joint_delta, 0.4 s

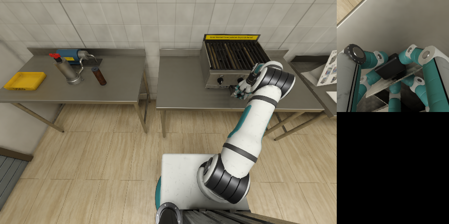R joints 32 59 63 2 54 -32, 662 -361 49, 6 -1 -100, 100 -1 6, 26, tips 0 -25 145, 24 -7 146, 8 17 144, -8 17 144, -24 -8 146. Torso joints 630. Base. Camera 13 185 803, 54 1 -84, 1 -100 0

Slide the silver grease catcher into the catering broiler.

R500501499499501501489t500499500i500500500m501500500r500500501l501500500 B500500500
